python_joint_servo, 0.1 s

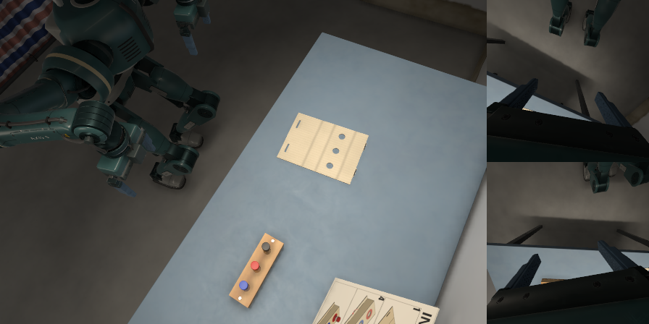R joints 6 122 7 100 124 -96 13, 346 -441 223, 0 0 -100, 0 100 0, 110. L joints 123 13 -87 95 -57 97 -95, 352 -13 225, 0 0 -100, 0 100 0, 110. Torso joints 244. Base. Camera 750 -668 907, -22 39 -89, 96 26 -12
right.servo_j([0.103, 2.133, 0.124, 1.751, 2.167, -1.679, 0.220])
right.gripper.move(0.110)
left.servo_j([2.141, 0.229, -1.516, 1.652, -0.998, 1.696, -1.666])
left.gripper.move(0.110)
torso.move(0.244)
base.move(0.000, 0.000, 0.000)

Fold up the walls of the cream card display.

pass
